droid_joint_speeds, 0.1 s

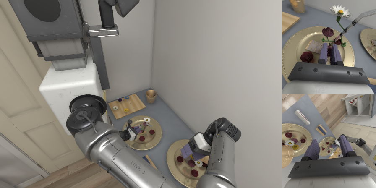R joints 94 58 -103 103 -65 105 -38, 413 -332 409, -58 2 -82, -81 11 58, 60. L joints -28 -6 -40 96 84 65 94, 266 41 105, 84 43 -34, 46 -89 0, 13. Torso joints 670. Base. Camera 151 -542 975, 17 73 -66, 97 -23 0

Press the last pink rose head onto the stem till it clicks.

[0.00, 0.00, 0.00, 0.01, 0.00, 0.00, 0.00, 0.36, -0.06, -0.02, -0.04, 0.09, -0.03, 0.02, -0.06, 0.87, 0.000, 0.000, 0.000, 0.00]
